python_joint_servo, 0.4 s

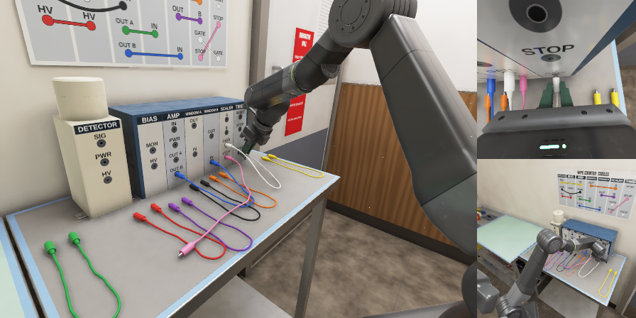R joints 71 50 61 14 43 -28, 267 -685 48, 31 -38 -87, -78 -62 0, 13. Torso joints 394. Base. Camera 450 134 345, -18 -92 -36, -98 18 3
arm.servo_j([1.240, 0.865, 1.059, 0.248, 0.743, -0.485])
arm.gripper.move(0.013)
torso.move(0.394)
base.move(0.000, 0.000, 0.000)

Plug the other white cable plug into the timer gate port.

arm.servo_j([1.234, 0.892, 1.017, 0.256, 0.732, -0.485])
arm.gripper.move(0.000)
